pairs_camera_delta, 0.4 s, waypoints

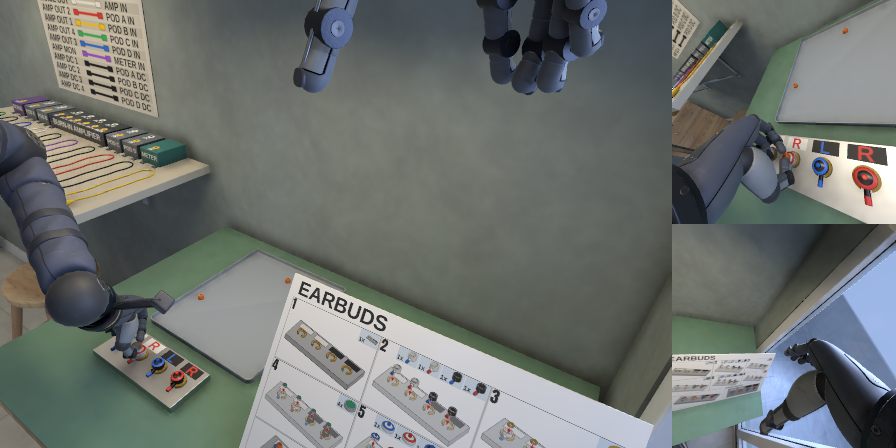R 45 -82 222, -6 87 49, 93 -13 34, 96, tips 15 -12 123, 21 106 124, 4 106 125, -13 107 122, -28 104 102. L -349 216 762, -5 87 49, 11 50 -86, 1, tips 17 -35 106, 19 -57 108, 7 -44 65, -10 -41 58, -21 -41 53. Base. Camera 618, 6 -87 -49

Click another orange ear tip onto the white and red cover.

R: position x=+0 y=+0 z=+1 | L: position x=-1 y=+9 z=+5 rotation rx=+0.2 ry=-0.5 rz=-0.1 grip=-1 thumb thumb_x=+1 thumb_y=-12 thumb_z=-6 index index_x=+2 index_y=+11 index_z=-6 middle middle_x=+0 middle_y=-1 middle_z=-2 ring ring_x=-1 ring_y=-1 ring_z=-1 little little_x=+0 little_y=+0 little_z=-1 | base forward=+0 left=+0 turn_left=+0.0
